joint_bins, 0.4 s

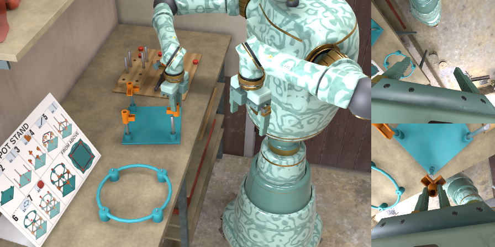R joints 87 35 -95 115 -130 102 101, 391 -121 175, 0 0 -100, -79 -61 0, 22. L joints 147 60 -120 131 154 -107 111, 313 253 379, 0 0 -100, -23 97 0, 110. Torso joints 417. Base. Camera 807 1109 1228, -26 -71 -66, -93 37 -4

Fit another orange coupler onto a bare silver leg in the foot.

123 132 126 120 128 121 118 0 128 128 128 128 128 128 128 255 128 128 128 128
